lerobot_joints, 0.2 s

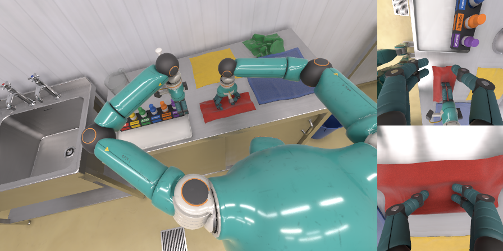R joints 87 25 -68 79 81 -91 -20, 477 21 921, 1 1 -100, -1 100 1, 45, tips 0 -31 146, 12 31 147, -12 30 147. L joints 86 71 -56 113 -83 98 62, 429 226 1064, 9 0 -100, 100 1 9, 44, tips 0 31 145, 12 -30 147, -12 -30 147. Torso joints 483. Base. Camera -52 177 1665, 53 6 -85, -18 -97 -18
{"right_j1.pos": 87.4, "right_j2.pos": 24.8, "right_j3.pos": -67.9, "right_j4.pos": 78.9, "right_j5.pos": 81.3, "right_j6.pos": -91.1, "right_j7.pos": -19.9, "right_grip.pos": 35, "right_thumb_x.pos": 0.0, "right_thumb_y.pos": -31.3, "right_thumb_z.pos": 145.5, "right_index_x.pos": 11.5, "right_index_y.pos": 30.8, "right_index_z.pos": 146.8, "right_middle_x.pos": -11.5, "right_middle_y.pos": 30.1, "right_middle_z.pos": 146.8, "left_j1.pos": 86.2, "left_j2.pos": 71.2, "left_j3.pos": -56.1, "left_j4.pos": 112.8, "left_j5.pos": -82.9, "left_j6.pos": 97.6, "left_j7.pos": 62.2, "left_grip.pos": 35, "left_thumb_x.pos": 0.0, "left_thumb_y.pos": 31.3, "left_thumb_z.pos": 145.3, "left_index_x.pos": 11.5, "left_index_y.pos": -30.3, "left_index_z.pos": 146.5, "left_middle_x.pos": -11.5, "left_middle_y.pos": -30.1, "left_middle_z.pos": 146.6, "t1.pos": 482.8, "forward.pos": 0.0, "left.pos": 0.0, "turn_left.pos": 0.0}

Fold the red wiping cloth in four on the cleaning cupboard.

{"right_j1.pos": 87.2, "right_j2.pos": 24.7, "right_j3.pos": -68.0, "right_j4.pos": 78.8, "right_j5.pos": 81.0, "right_j6.pos": -90.9, "right_j7.pos": -20.0, "right_grip.pos": 35, "right_thumb_x.pos": 0.0, "right_thumb_y.pos": -31.4, "right_thumb_z.pos": 145.5, "right_index_x.pos": 11.5, "right_index_y.pos": 30.9, "right_index_z.pos": 146.8, "right_middle_x.pos": -11.5, "right_middle_y.pos": 30.2, "right_middle_z.pos": 146.7, "left_j1.pos": 86.2, "left_j2.pos": 71.2, "left_j3.pos": -56.1, "left_j4.pos": 112.8, "left_j5.pos": -82.9, "left_j6.pos": 97.6, "left_j7.pos": 62.2, "left_grip.pos": 35, "left_thumb_x.pos": 0.0, "left_thumb_y.pos": 31.5, "left_thumb_z.pos": 145.3, "left_index_x.pos": 11.5, "left_index_y.pos": -30.4, "left_index_z.pos": 146.4, "left_middle_x.pos": -11.5, "left_middle_y.pos": -30.1, "left_middle_z.pos": 146.5, "t1.pos": 482.8, "forward.pos": 0.0, "left.pos": 0.2, "turn_left.pos": 0.0}
